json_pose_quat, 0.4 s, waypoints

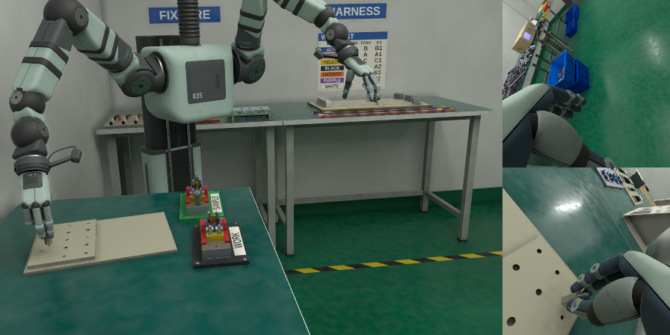R 398 -597 58, -1 0 -100, 93 -36 -1, 5, tips 13 31 105, 20 49 106, 5 48 105, -8 36 47. L 481 289 236, 0 0 -100, -100 0 0, 81, tips 13 10 103, 18 -89 104, 3 -89 105, -11 -90 102. Base. Camera 1299 -836 416, -73 63 -27, 66 75 -3
{"right": {"position": [0.398, -0.597, 0.058], "rotation": [0.003, -0.826, -0.563, 0.002], "gripper": 0.005, "thumb": [0.013, 0.031, 0.105], "index": [0.020, 0.049, 0.106], "middle": [0.005, 0.048, 0.105], "ring": [-0.008, 0.036, 0.047]}, "left": {"position": [0.481, 0.289, 0.236], "rotation": [0.000, 0.707, -0.707, -0.001], "gripper": 0.081, "thumb": [0.013, 0.010, 0.103], "index": [0.018, -0.089, 0.104], "middle": [0.003, -0.089, 0.105], "ring": [-0.011, -0.090, 0.102]}, "base": [0.000, 0.000, 0.000]}

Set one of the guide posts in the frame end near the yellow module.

{"right": {"position": [0.463, -0.535, 0.066], "rotation": [0.006, -0.729, -0.684, 0.000], "gripper": 0.000, "thumb": [0.014, 0.043, 0.101], "index": [0.019, 0.041, 0.103], "middle": [0.005, 0.043, 0.103], "ring": [-0.008, 0.037, 0.046]}, "left": {"position": [0.482, 0.289, 0.235], "rotation": [0.000, 0.707, -0.707, 0.000]}}
